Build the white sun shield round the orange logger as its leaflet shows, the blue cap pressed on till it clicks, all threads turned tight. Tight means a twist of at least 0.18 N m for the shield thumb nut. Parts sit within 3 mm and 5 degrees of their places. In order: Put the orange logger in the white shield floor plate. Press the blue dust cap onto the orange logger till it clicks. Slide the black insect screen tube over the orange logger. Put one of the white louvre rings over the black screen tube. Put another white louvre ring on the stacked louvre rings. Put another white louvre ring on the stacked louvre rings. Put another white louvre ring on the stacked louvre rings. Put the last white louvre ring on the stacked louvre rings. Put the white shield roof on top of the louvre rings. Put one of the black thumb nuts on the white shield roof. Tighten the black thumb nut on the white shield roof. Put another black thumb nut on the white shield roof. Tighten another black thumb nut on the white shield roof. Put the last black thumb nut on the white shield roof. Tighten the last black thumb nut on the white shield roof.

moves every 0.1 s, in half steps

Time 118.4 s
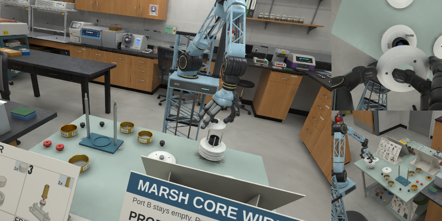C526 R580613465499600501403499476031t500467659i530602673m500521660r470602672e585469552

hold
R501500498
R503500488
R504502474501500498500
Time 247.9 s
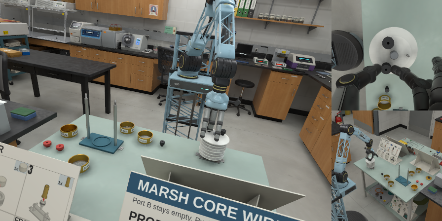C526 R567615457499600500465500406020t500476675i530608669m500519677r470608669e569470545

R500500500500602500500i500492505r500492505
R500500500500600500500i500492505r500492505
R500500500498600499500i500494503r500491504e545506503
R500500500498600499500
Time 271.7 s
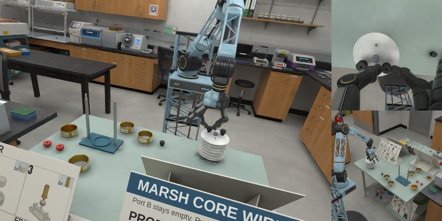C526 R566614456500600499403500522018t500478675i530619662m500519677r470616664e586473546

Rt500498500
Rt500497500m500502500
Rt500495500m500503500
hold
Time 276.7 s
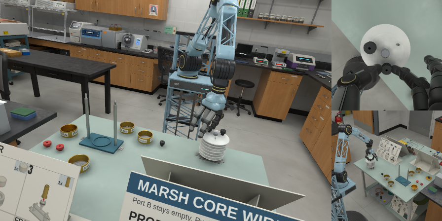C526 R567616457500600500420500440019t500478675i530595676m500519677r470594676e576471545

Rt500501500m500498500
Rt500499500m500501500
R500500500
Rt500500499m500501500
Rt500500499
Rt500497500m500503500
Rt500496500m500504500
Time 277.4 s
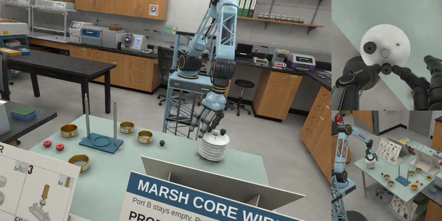C526 R567616457500600500420500440025t500475675i530595676m500522678r470594676e576471545

hold
R500486500t500499500i500511494r500511495
R500464500i500517491r500516491
R486446504497494501500t500497500i500517490m500504500r500521488
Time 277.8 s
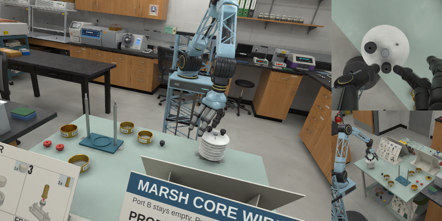C526 R567613457500600500420500440031t500472676i530604671m500526678r470603672e575470547

R463442511493488500500t500496500i500515490m500505500r500519487
R437470516488484500500t500496500i500513490r500514490
R416512520483482502500i500510492r500508493
R408550523484482504500i500506495
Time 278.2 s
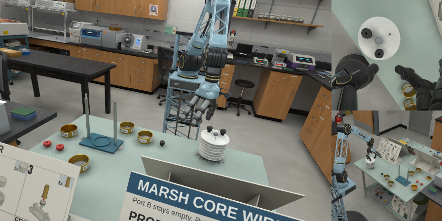C526 R556607459500600492426495433039t500468676i530621660m500530678r470622659e568465554

R406564522488482505500i500503497r500502498
R406566522494480506500
R407568520500480504500i500501499
R409568521507482504500r500501500
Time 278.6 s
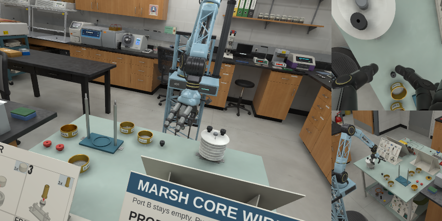C526 R537620463499599487437489423040t500468676i530624657m500530678r470624657e558467549

R410566519513482501500i500501500
R415560515516482500500
R425554514517484498500
R439544513513488498500
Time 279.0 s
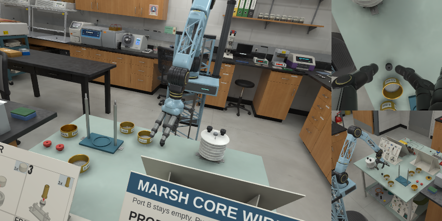C526 R520633467500600497447497415040t500468676i530625656m500530678r470625657e548475538

R453534509507490500500
R469520505
hold
hold
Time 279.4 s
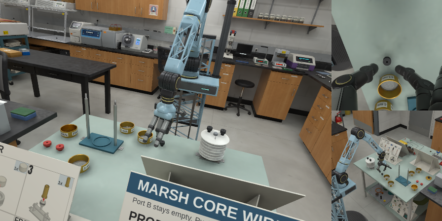C526 R513638468500600501451500413040t500468676i530625657m500530678r470625657e543478534

hold
R499500502
hold
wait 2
R498516499500498500500
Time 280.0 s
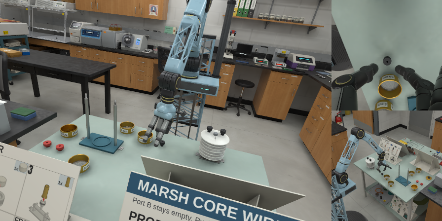C526 R513638468500600500451500413040t500468676i530625657m500530678r470625657e543478534

R498532496
R498544496
R499542497
R500536500
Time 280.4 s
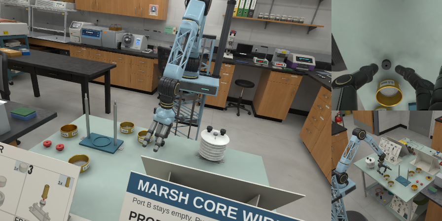C526 R512645468500600501452500412040t500468676i530625657m500530678r470625657e541483529

R500528500
hold
R500504500
hold
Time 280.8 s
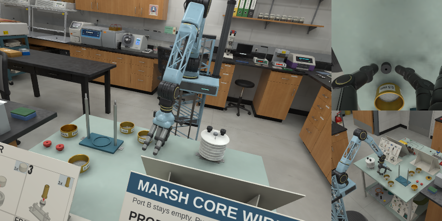C526 R512649468500600500452500412040t500468676i530625657m500530678r470625657e540485527

hold
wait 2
R501498498
hold
hold
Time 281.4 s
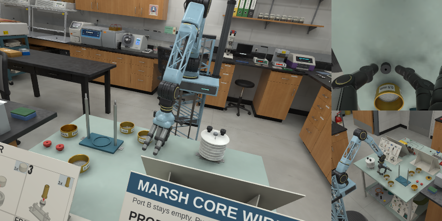C526 R512649467500600500452500412040t500468676i530625657m500530678r470625657e540485527

hold
Rt500503500m500496500
Rt500505500m500495500
Rm500495500
Rt500505500m500495500
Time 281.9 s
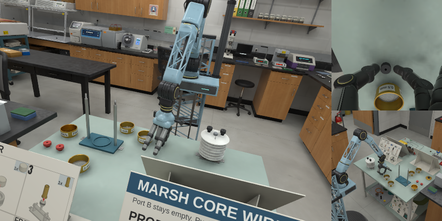C526 R512649467500600500452500412031t500472676i530625657m500526678r470625657e540485527

Rt500505500m500495500
Rm500495500
Rt500504500m500495500
Rt500501500m500499500
Rt500502499i500499501m500496498r500499501
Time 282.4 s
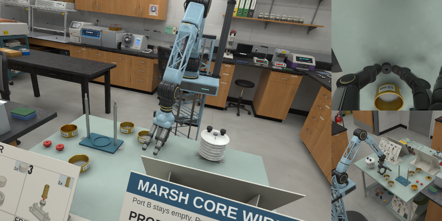C526 R512649467500600500452500412023t500476676i530625657m500521679r470625657e540485527

Rt500505498i500496503m500491496r500496503
Rt500507498i500492507m500488496r500492507
Rt500507498i500492506r500493506
Rt500507498i500492506r500492506
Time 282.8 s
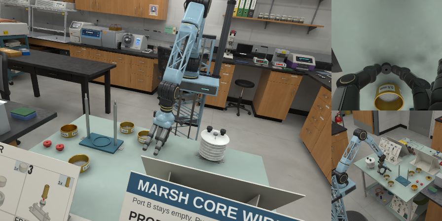C526 R512649467500600500452500412020t500476675i530618663m500520677r470619662e540485527

Ri500492506r500492506
Ri500492505r500492506
Ri500492505r500492505
Ri500492505
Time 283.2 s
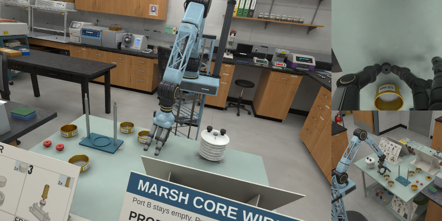C526 R512649467500600500452500412020t500476675i530608670m500520678r470609669e540485527

R500496500i500492505r500497502
R500476500i500492504r500495503
R500452500
R502424501r500497501
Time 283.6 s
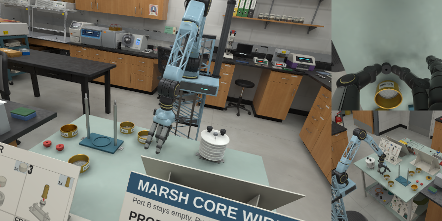C526 R512644467500600500452500412020t500476675i530598675m500520678r470603673e541482530

R501414503500498500500i500496502r500498501
R499416502500492500500r500498501
R499428502500484500500i500497501r500496502
R502440497500468500500
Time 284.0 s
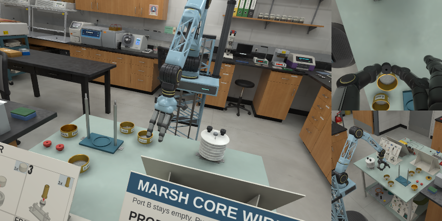C526 R513628468500600499457499410020t500476675i530595676m500520678r470600674e543473540

R507448495497454501500
R518452492494444503500e502472540
R532452489488436505500r500498500
R544456484486432508500
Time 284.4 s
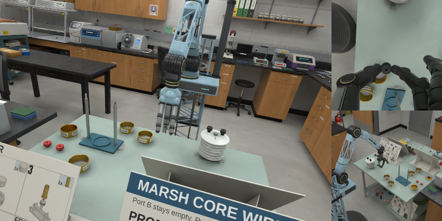C526 R516618466499600494493494400020t500476675i530594676m500520678r470597675e543467549

R549464480485432510500r500498501
R554472479485432510500
R558476476487432511500
R558478476491432511500
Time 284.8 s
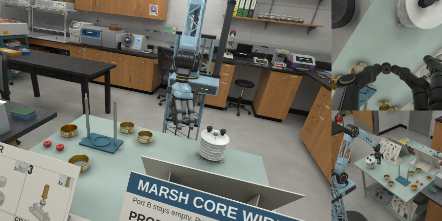C526 R527611461497599483541486410020t500476675i530594676m500520678r470596676e544463556

R557482473496432511500
R557482473500432512500
R559482474500432512500
R560482473501430510500
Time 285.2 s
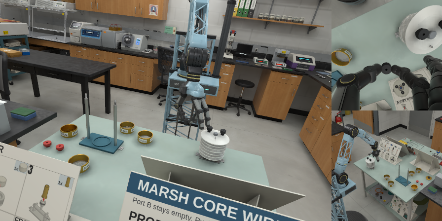C526 R539607456498598481580490440020t500476675i530594676m500520678r470595676e544463557

R560482473503430511500
R558484472506432510500
R560482473508432510500
R558484472514432508500
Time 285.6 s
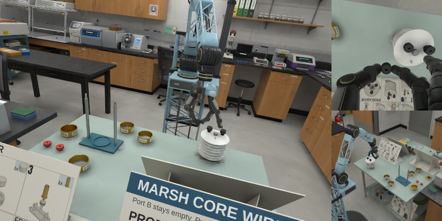C526 R551604451499599484599498485020t500476675i530594676m500520678r470595676e543465553

R557484471517432507500
R557484471516432505500
R557486473514434504500
R554494476512438503500
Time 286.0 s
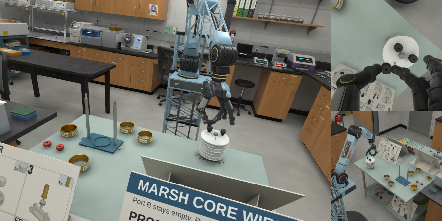C526 R563601446500600495594502533020t500476675i530594676m500520678r470595676e541470545

R548506477511446502500e504530458
R536518482506456501500
R524528491503468499500
R512534495498484499500
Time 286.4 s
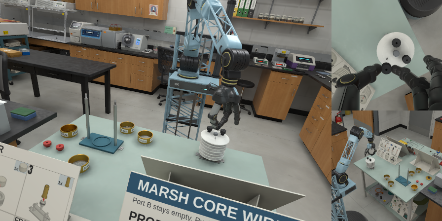C526 R571604442500600500578500562020t500476675i530594676m500520678r470595676e541476538

R504536498498494499500
R502524501
hold
hold
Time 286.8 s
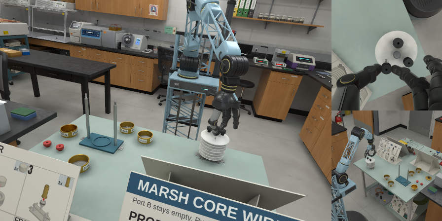C526 R571609442500600500577500564020t500476675i530594676m500520678r470595676e541477535

hold
R500502500
R496504502
R495508504
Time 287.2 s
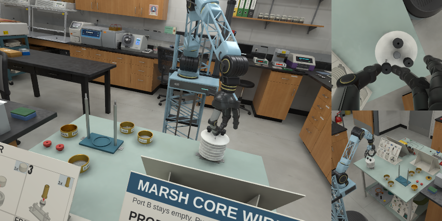C526 R571609442500600499577500564020t500476675i530594676m500520678r470595676e541477535

R495508504
R499510502
R499510502
R500510500
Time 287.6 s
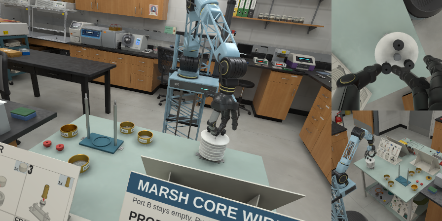C526 R571611443500600500577500564020t500476675i530594676m500520678r470595676e540478535

R500510500
R500510500
R499510502
R499510502
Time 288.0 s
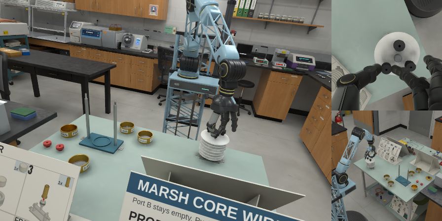C526 R571613442500600499577500564020t500476675i530594676m500520678r470595676e540479534

R500510500
R500508500
hold
hold
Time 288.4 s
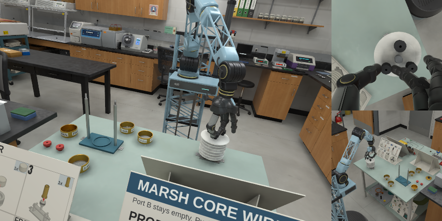C526 R571615442500600499577500564020t500476676i530594676m500519678r470595676e540479533

R502500501t500509497m500489496
R503500499502508501500t500512496m500486495
R502500501502542501500
R502500501500578500500m500486495r500499500
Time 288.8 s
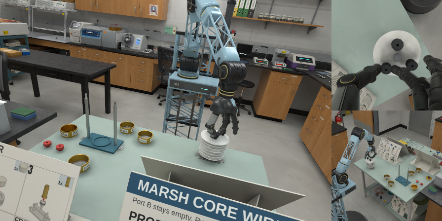C526 R571615442500600500587500549020t500476676i530594676m500519677r470595676e542479533

R502498501500598500500
R502500501500602500500
R502500501500602500500
R501500503500602500500
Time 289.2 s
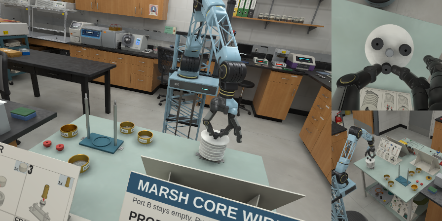C526 R571615442500600500598500480020t500476676i530594676m500519677r470594676e550478534

R501500503500602500500
R499500502500602500500
R501500503500600500500t500507498m500491497
R501500503500600500500t500501500m500498500
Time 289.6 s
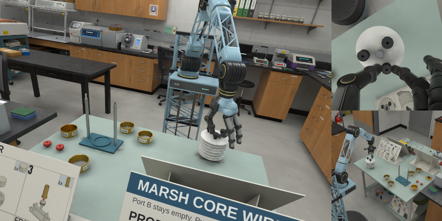C526 R571615442500600500561500421020t500477676i530594676m500520678r470594676e558477535

R501500503500582500500t500499500m500499500
R501500503500514500500t500498500m500500499
R499500502502444501500m500500499
R497500501502406501500t500498500
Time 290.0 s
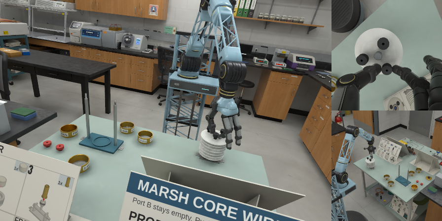C526 R571615442500600500563500422024t500475676i530594676m500523678r470594676e560477535

R500500500500400500500t500498500m500500499
R500500500500400500500t500499500e465502496
R498500499500400500500m500501500
R500500500500400500500i500506497m500502501r500506497
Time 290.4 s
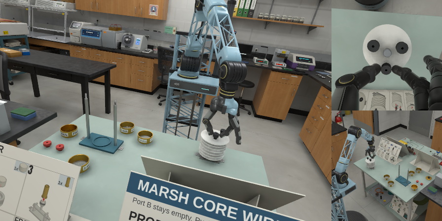C526 R571615442500600500598500482026t500474676i530595676m500523677r470594676e552477534

R500500500500400500500i500510495r500510495
R500498500500400500500i500529481m500499501r500529481
R500500500500400500500t500501500m500499500
R500500500500418500500t500505499i500515489m500493498r500515489
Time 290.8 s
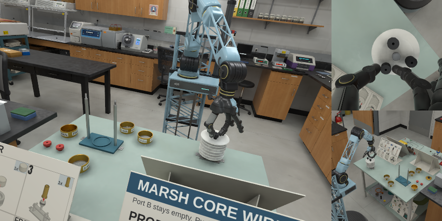C526 R571615442500600500586501550026t500474676i530621660m500523678r470621660e543479533

R500500500500486500500t500509497i500497502m500488495r500497502
R503500499500558500500t500512496m500484494r500492506
R503500499500596500500i500492506m500486495r500492506
R502498501500602500500t500511496i500492505m500486495r500492505
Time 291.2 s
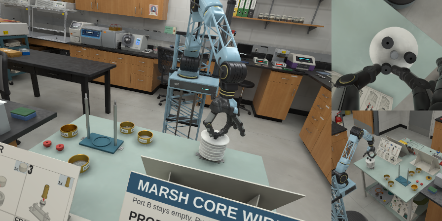C526 R571615442499600500599501515020t500476675i530615664m500519677r470614665e546478533

R500498500498602499500i500492505r500492505
R500498500498602499500i500492505r500492505
R500498500500600500500i500494504r500493504
R500498500500600500500i500494504r500493504
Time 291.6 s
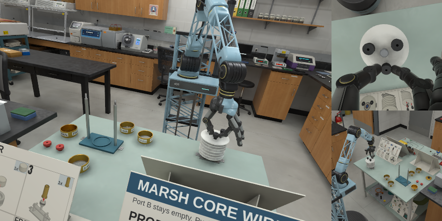C526 R571615442500600500585500447020t500476675i530606670m500519677r470605671e554477534

R499498502500600500500t500507498i500498501m500491497r500498502
R499498502500600500500t500501500i500502498m500498500r500503498e545498506
R499500502500580500500t500499500i500504497m500500499
R499500502500512500500t500498500m500500499r500503498
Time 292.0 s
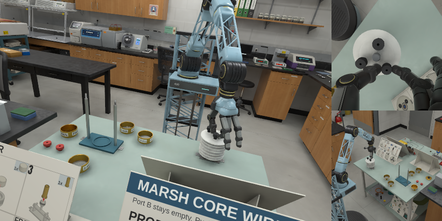C526 R571615442500600500539500408023t500475675i530607669m500522677r470606670e562477535

R499500502500442500500i500502499
R497500501500406500500m500499500
R500500500500398500500
R502498501500398500500
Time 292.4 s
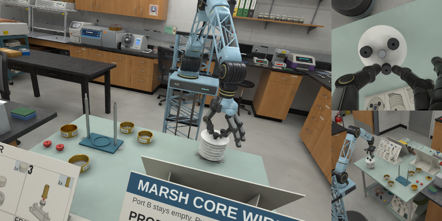C526 R571615442500600500586500449024t500474675i530608668m500522677r470607669e556477535

R500500500500400500500
R500500500500402500500t500501500
R500500500500400500500
R500500500500400500500t500499500i500517489m500500501r500518487
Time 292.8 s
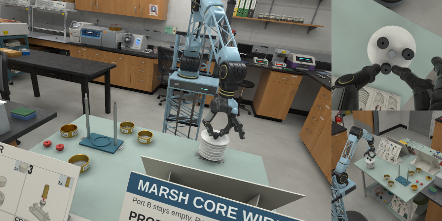C526 R571615442500600500598500518024t500474676i530609668m500521677r470608669e547478534

R500500500500400500500t500502500i500516489m500498500r500517488
R500500500500418500500t500507498i500506496m500491497r500508495e474506496
R500500500500488500500t500511496i500495504m500485494r500493505
R502500501500558500500i500493505r500492506
